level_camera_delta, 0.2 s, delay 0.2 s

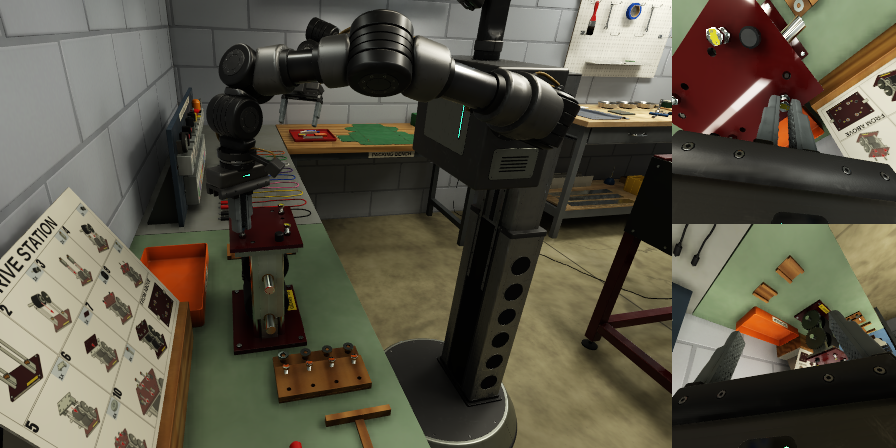R -107 271 1297, -15 88 -45, 95 0 -31, 100. L -170 358 728, 0 100 0, -65 0 -76, 12. Camera 1394, 2 43 90, 100 -4 0

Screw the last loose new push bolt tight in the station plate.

R500500500 L501500500500618500494
